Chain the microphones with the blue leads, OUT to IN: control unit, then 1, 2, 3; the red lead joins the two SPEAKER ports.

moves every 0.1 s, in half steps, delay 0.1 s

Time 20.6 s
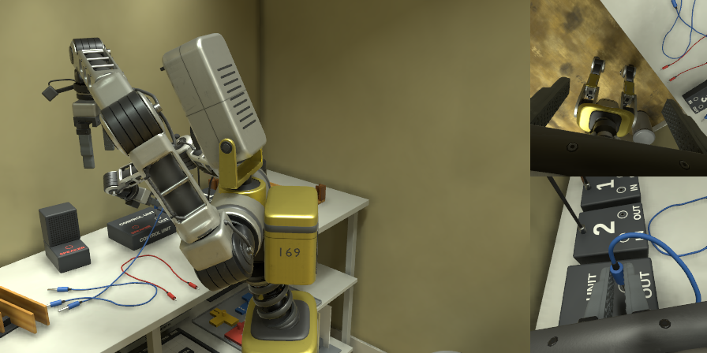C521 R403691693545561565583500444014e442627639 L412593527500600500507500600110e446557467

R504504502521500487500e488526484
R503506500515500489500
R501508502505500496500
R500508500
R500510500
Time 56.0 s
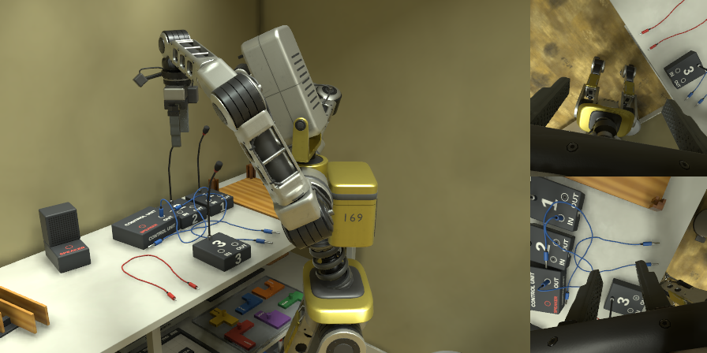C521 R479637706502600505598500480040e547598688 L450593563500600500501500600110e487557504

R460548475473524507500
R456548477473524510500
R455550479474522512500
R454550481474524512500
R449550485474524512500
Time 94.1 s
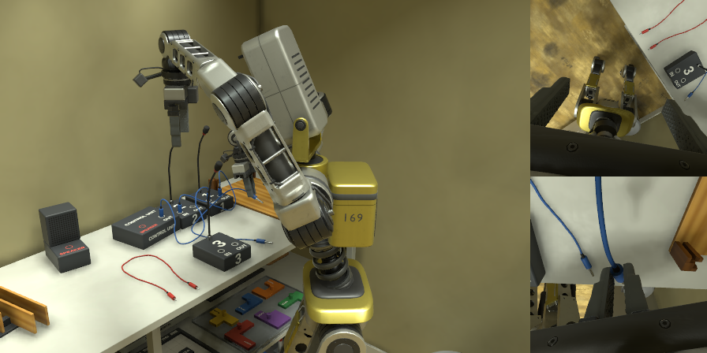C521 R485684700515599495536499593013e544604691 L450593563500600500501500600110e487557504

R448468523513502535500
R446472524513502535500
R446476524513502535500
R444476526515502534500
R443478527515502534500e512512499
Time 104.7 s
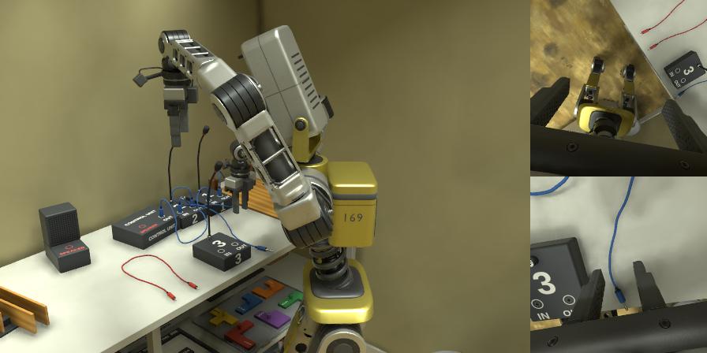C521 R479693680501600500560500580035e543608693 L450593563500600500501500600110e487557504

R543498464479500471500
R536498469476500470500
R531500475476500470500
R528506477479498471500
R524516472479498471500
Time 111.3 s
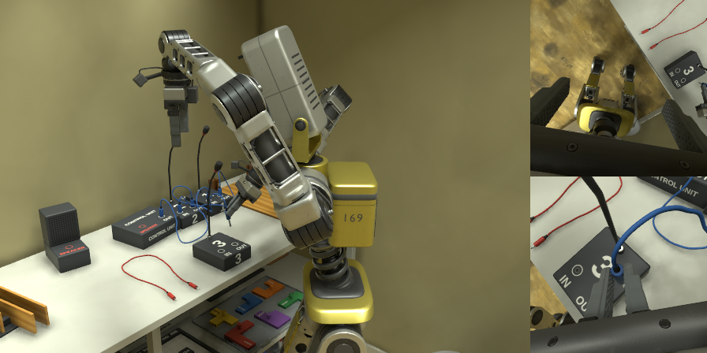C521 R468686660435573480470500595014e556598685 L450593563500600500501500600110e487557505

R516488454491470521500e484480499
R520492446491468519500e485492503
R511504440492466513500e466506518
R494518440495464506500e446524532
R476532446500468500500
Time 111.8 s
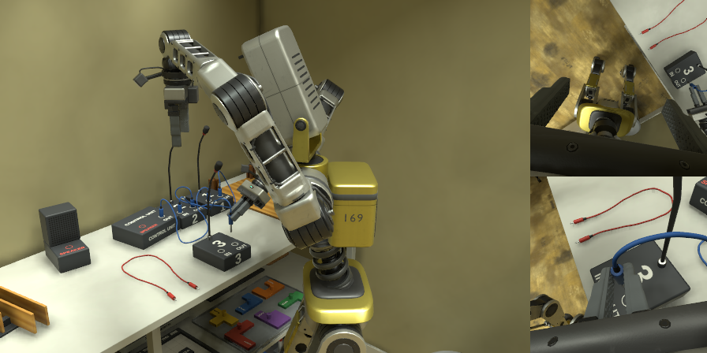C521 R471685646434559454443500582014e549594686 L450593563500600500501500600110e487557505

R465538456502474496500
R468534469504482495500
R477524482503490498500
R487510492502496499500
R496502498
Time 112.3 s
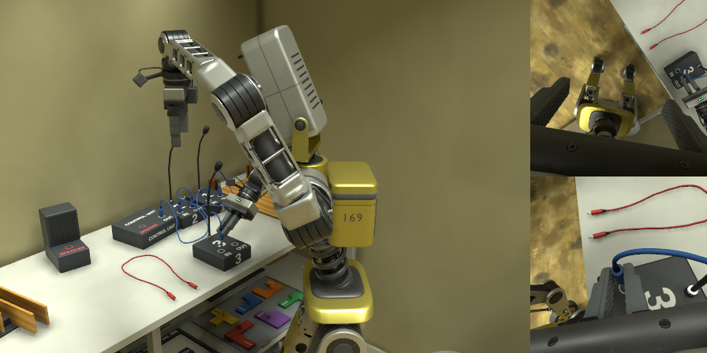C521 R464693637445562444429500570014e534604694 L450593563500600500501500600110e487557504

hold
hold
R501506502
R501510502
R500510500501500502500
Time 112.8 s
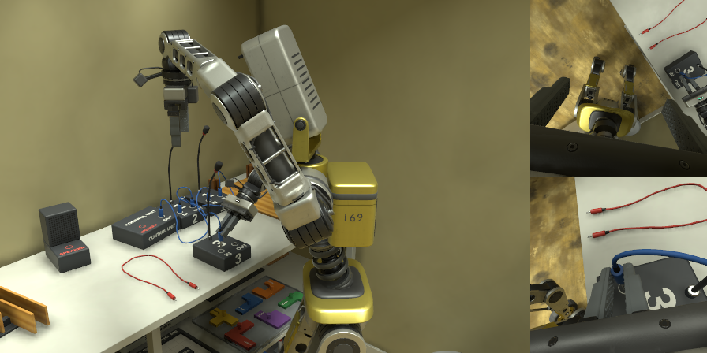C521 R464695637445562444429501570013e533606694 L450593563500600500501500600110e487557504

R500510500
R500510500
R500512500
R500508500
hold
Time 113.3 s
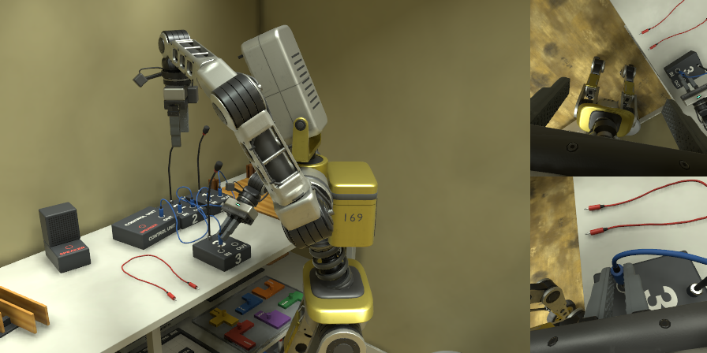C521 R464697637445562444429500570013e533609695 L450593563500600500501500600110e487557504

hold
R500514500
R500526500
R500532500
R501536502
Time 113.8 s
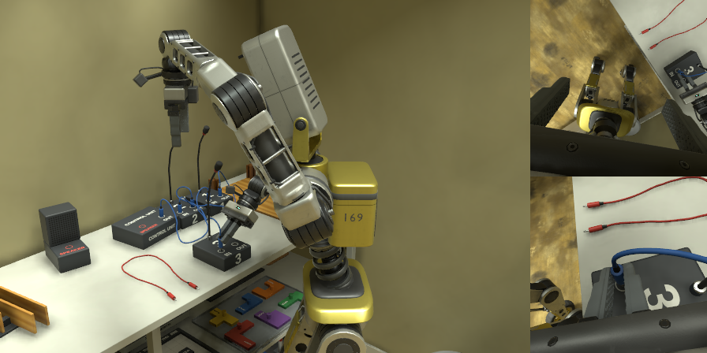C521 R464701637444561444429499570014e532613696 L450593563500600500501500600110e487557504

R501542502502500496500
R501546502
R501534502505500494500
R501532502507500490500
R500532503507500490500
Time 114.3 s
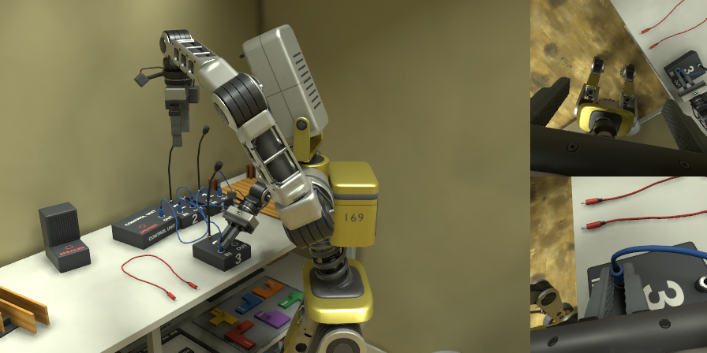C521 R464704637443559443429499570014e532616696 L450593563500600500501500600110e487557504

hold
R500530503504500492500
hold
hold
hold
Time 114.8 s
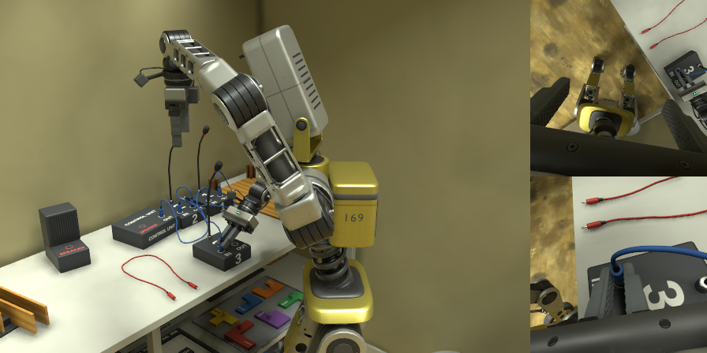C521 R464704637443559443428499570013e531616696 L450593563500600500501500600110e487557504

R501520502
R501510502
R501504502505500494500
R501500502
R501498502
hold
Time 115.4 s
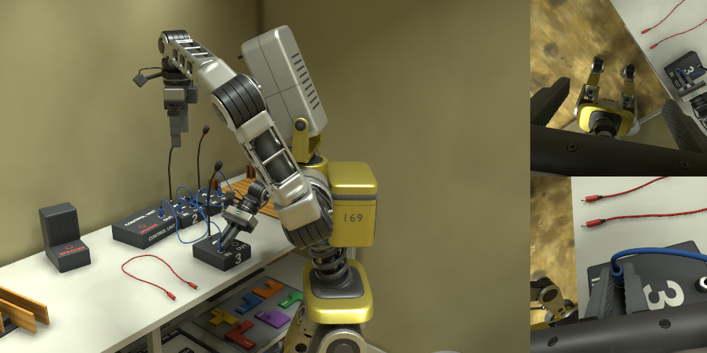C521 R464704637445561443428500570013e531615696 L450593563500600500501500600110e487557504

hold
R501498502500502500522
hold
hold
R500500500
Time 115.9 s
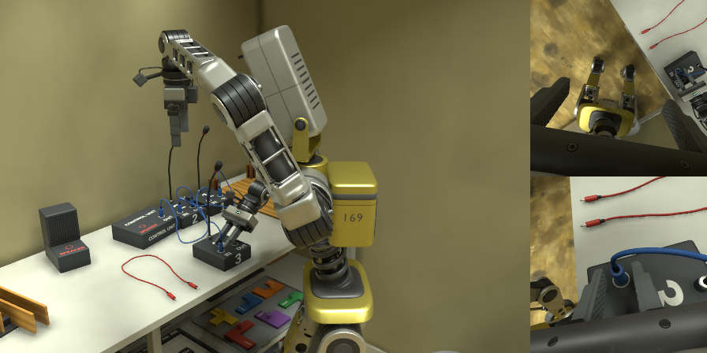C521 R464704637445562444429500570035e532615696 L450593563500600500501500600110e487557505

R502496503
R511488512
R525474524
R536458536
R545442544
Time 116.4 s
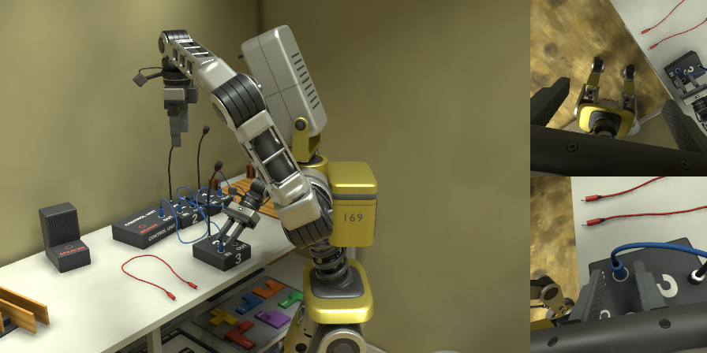C521 R468699641445562444429500570035e535605694 L450593563500600500501500600110e487557504

R548430549
R546426546
R539428541
R530440530
R520458520
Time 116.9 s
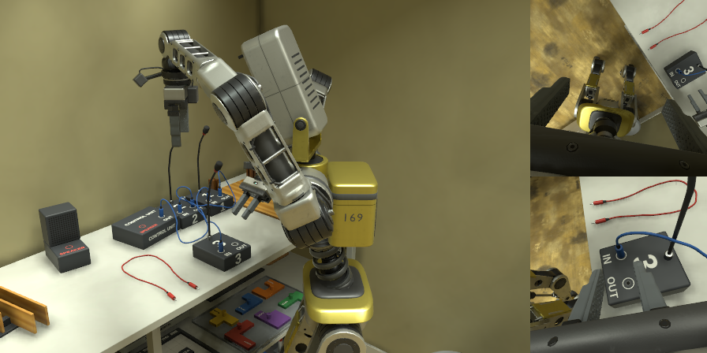C521 R480680653445562445429500570035e541579680 L450593563500600500501500600110e487557504

R511476512
R505490506
hold
hold
hold
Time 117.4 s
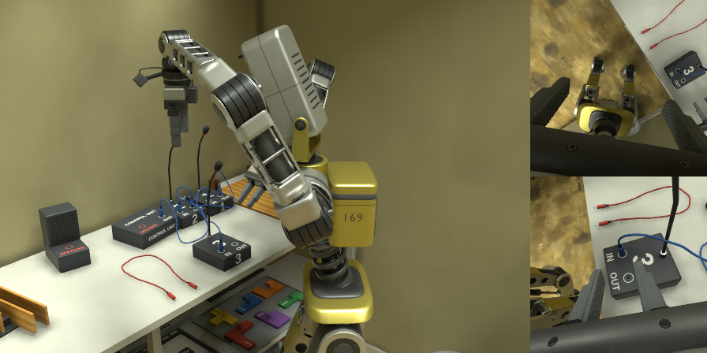C521 R482676655445562444429500570035e541576678 L450593563500600500501500600110e487557504

B500500497
B500500489
B500500477
B500500465
B500500454
R501500502 L501500502 B500500444
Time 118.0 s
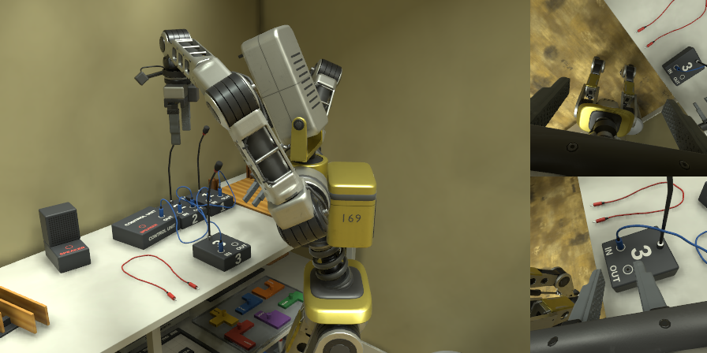C521 R489676659440562449435500576035e553576677 L450593570500600500509500600110e481557510

B500500436
B500500430
B500500427
B500500425
L498500501 B500500424
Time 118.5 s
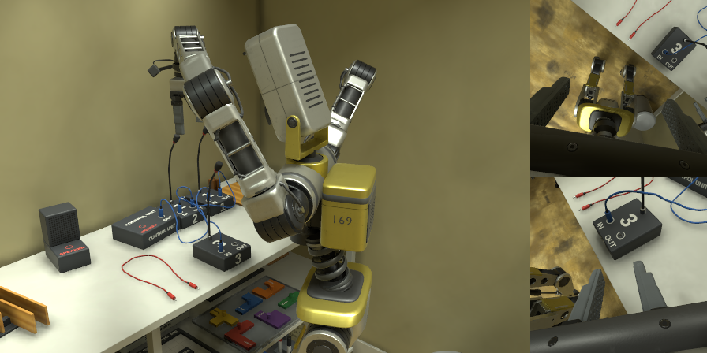C521 R512676667430562464454500589035e575576670 L453593590500600500532500595110e471557522

B500500426
B500500431
B500500437
B500500445
B500500454
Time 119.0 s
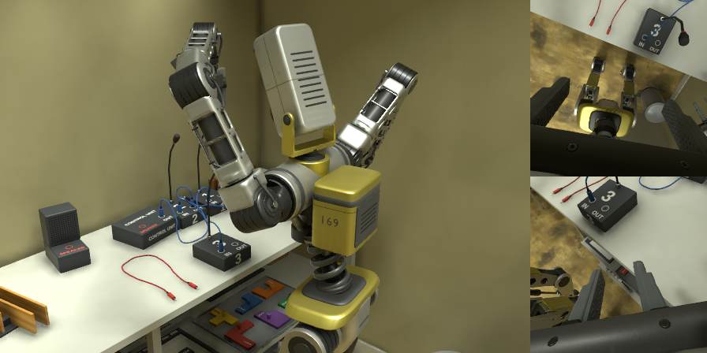C521 R540676670423562484480500598035e602576656 L462593611500600500556500583110e461557542

B500500465
L499500498 B500500477
B500500489
R497500500 L499500498
hold
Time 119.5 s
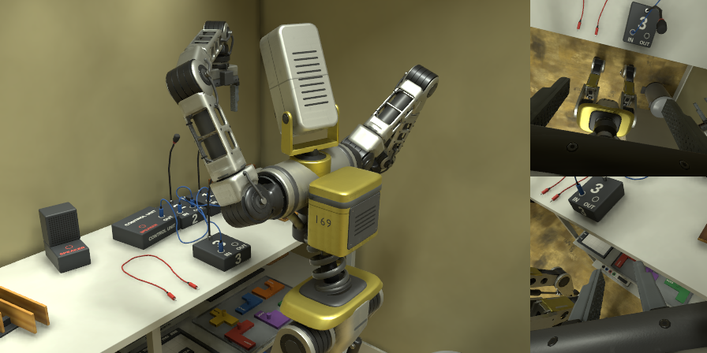C521 R552676669422562493491500600035e612576647 L468593619500600500566500576110e459557550

hold
hold
L496512498500500500460
L490528493499500498460
L483550487498502497460
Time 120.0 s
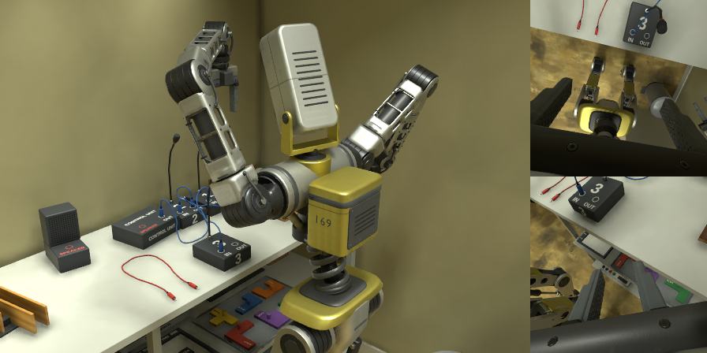C521 R552676669422562493491500600035e612576647 L467594619500600500565500576090e458557550

L475566483496502495465
L470582480494502495500e463518480
L469592478492502493500e463520483
L468594476494502492500e457526485
L468594476494502492500e455530489
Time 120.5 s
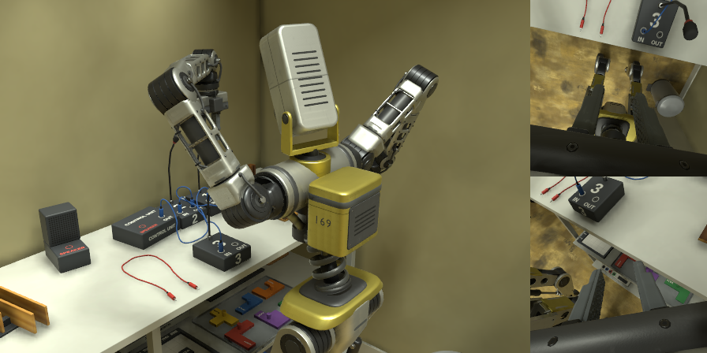C521 R552676669422562493491500600035e612576647 L460616614505600495567500574035e446563544

L468594476491502491500e456534495
L470594475490504490500e460536499
L470594475490504490500e460538502
L468594474490504490500e460542507
L468594474488504487500
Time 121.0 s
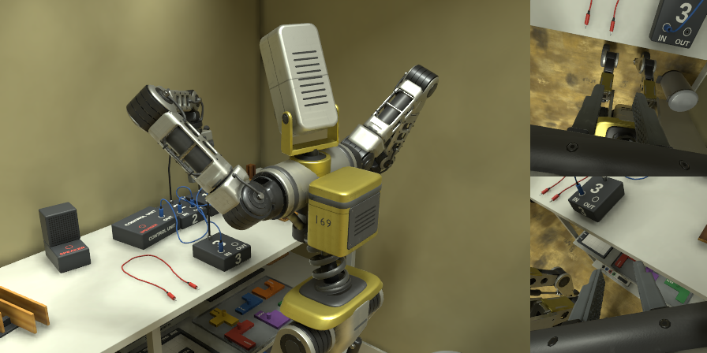C521 R552676669422562493491500600035e612576647 L452639607513598488569500573035e437571544

L468592474485504486500e451566511
L467592475484504485500e452574515
L468592474483506483500e455584513
L471590474483506483500e463584517
L471588474480506483500e469586518
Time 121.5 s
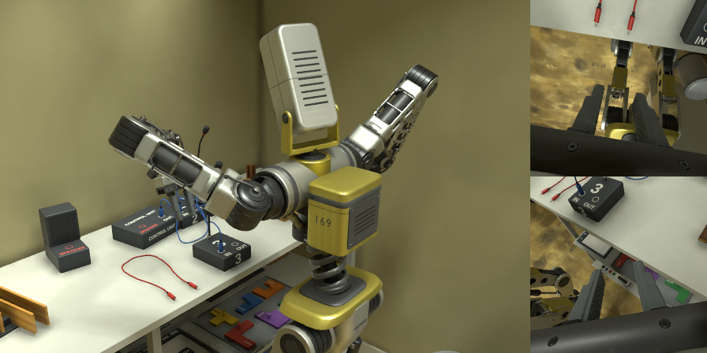C521 R552676669422562493491500600035e612576647 L443668599528592471572500569035e422594548

L472584476481506484500e477580519
L474580477484506485500e484578519
L476576478485504486500e489578518
L477572479485504489500
L480568483489504491500
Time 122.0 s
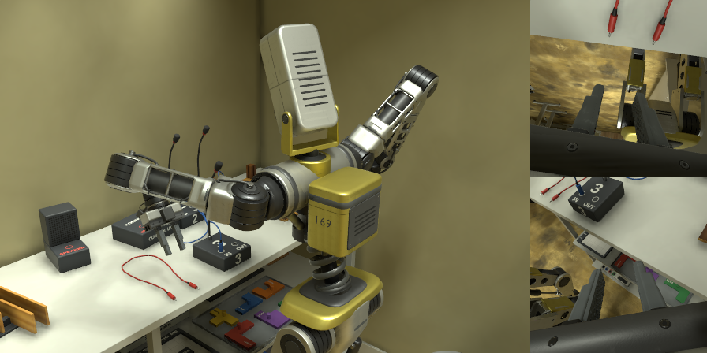C521 R552676669422562493491500600035e612576647 L435690593539580455575500566035e418616554

L482562486490502493500
L487548489494502495500
L491532494496502498500
L496516498
L499506498500500500500
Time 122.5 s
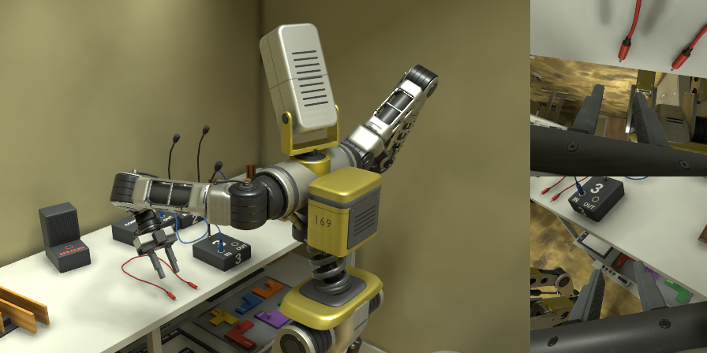C521 R552676669422562493491500600035e612576647 L432703590543574449577500564035e419624557

hold
hold
L500508500
L500520500
L500534500500502500500
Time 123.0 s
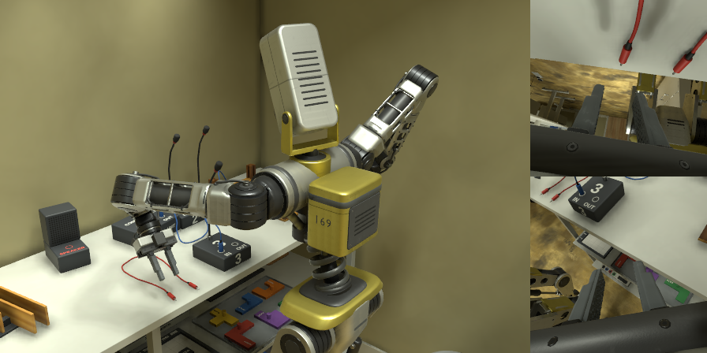C521 R552676669422562493491500600035e612576647 L432704590543574449577500564035e419625557

L500542500
L500546500500502500500e506540505
L500544500500502500500e507544502
L499536498500502500500e507534502
L499526498
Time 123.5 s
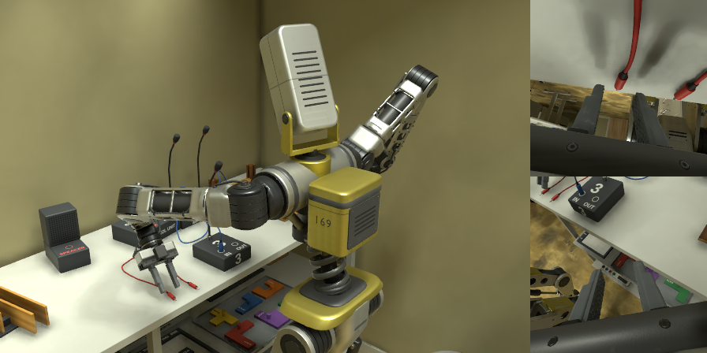C521 R552676669422562493491500600035e612576647 L432715589542574448578500563035e421634559

L500514500
L500506500
hold
L500500500500502500465
hold
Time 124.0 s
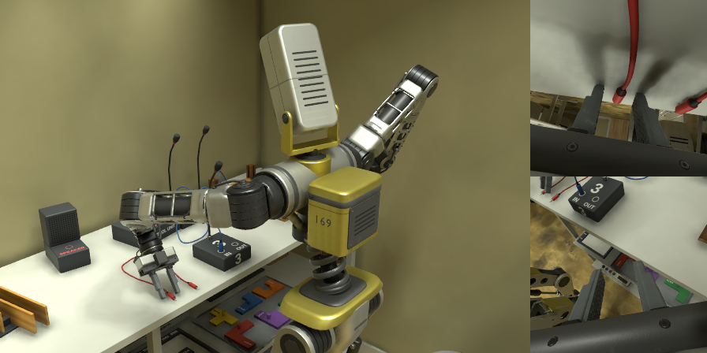C521 R552676669422562493491500600035e612576647 L432719589542574448578500562035e421637560

hold
hold
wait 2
L497488502504498502500
L492472506506498505500
L484452509511498509500
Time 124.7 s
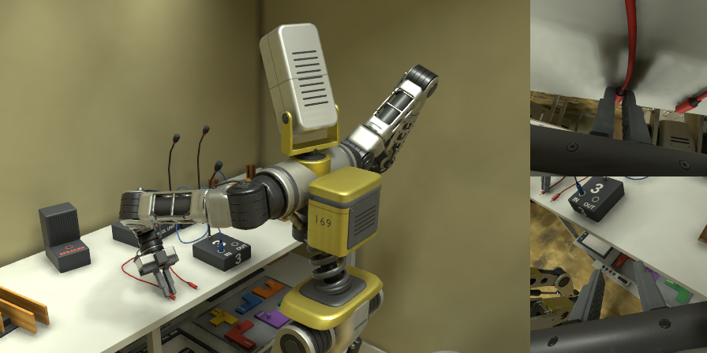C521 R552676669422562493491500600035e612576647 L431718590541575448579500562010e421636559

L478434514514496512500
L469418518519496516500
L460412524523496518500
L454412526524494520500e492434459
L451414528523494521500e498438470
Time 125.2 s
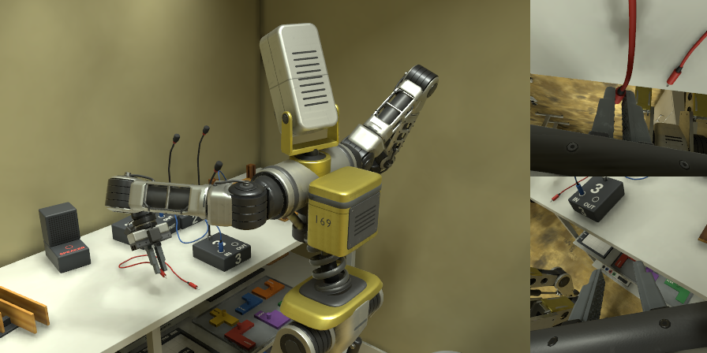C521 R552676669422562493491500600035e612576647 L424699594532587462577500564010e417622550

L446416532524496522500
L440418534526496523500
L435422537526494523500
L431426538525492524500
L429430539525494524500
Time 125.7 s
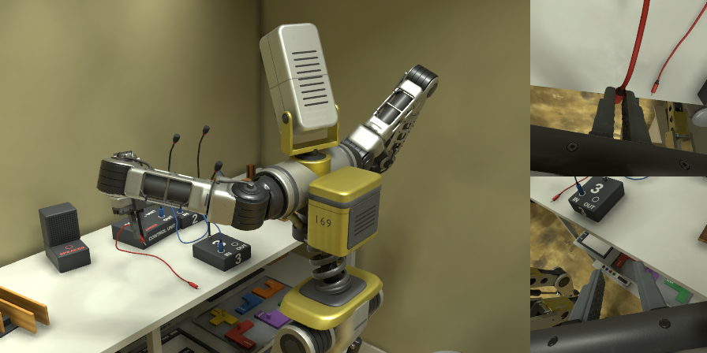C521 R552676669422562493491500600035e612576647 L409676603514598486573500568010e417608542

L428434540526494526500
L425438543524494527500e507476500
L423442541524494527500e506476505
L420444543524494527500
L417448543524494527500
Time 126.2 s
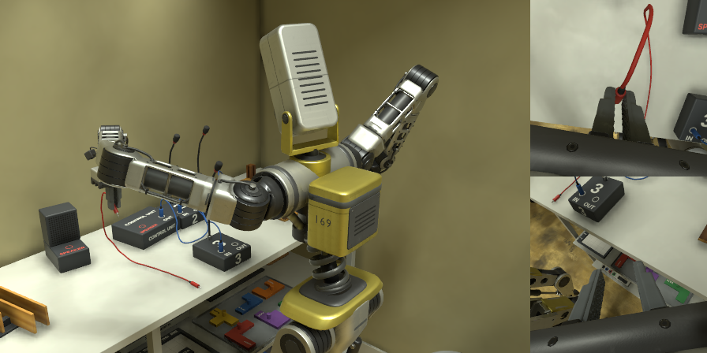C521 R552676669422562493491500600035e612576647 L388658614490599509569500573010e418601541

L419454544524494527500
L419460544524494527500
L417472543523494528500
L417486543523492528500
L420508543523492528500
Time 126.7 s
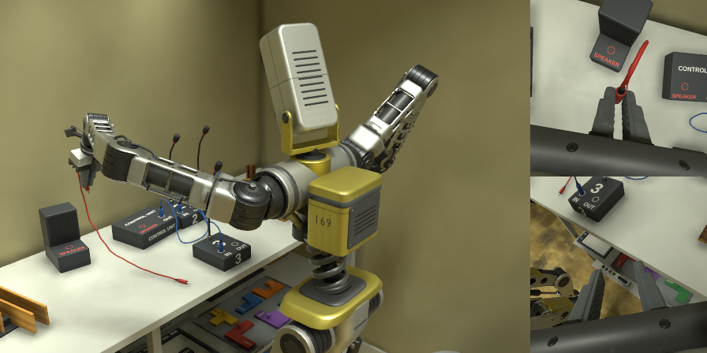C521 R552676669422562493491500600035e612576648 L366646626465589529564500577010e419601546

L425528540522494526500
L438552533518496524500
L450568524514496519500
L466578518509498513500
L475584513507498510500
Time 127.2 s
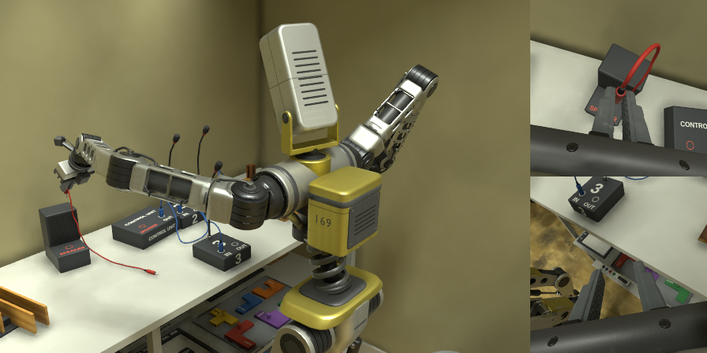C521 R552676669422562493491500600035e612576648 L346657636444572542560500580010e418614554

L484584509505498506500
L489584505504498505500
L492582503
L497580502501500502500
L498576501
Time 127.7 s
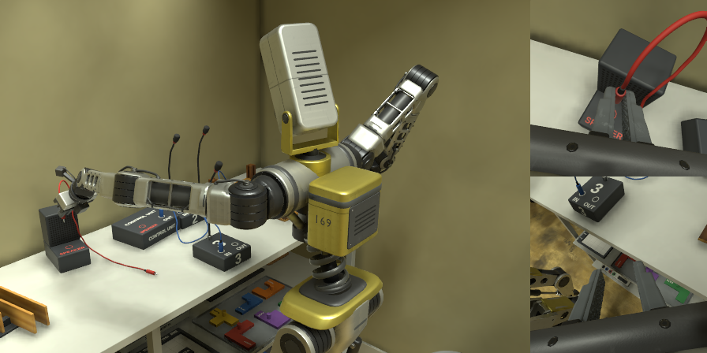C521 R552676669422562493491500600035e612576648 L343678637440567543559500581010e419624559

L502572499
L502556499
L500536500
L500518500
hold
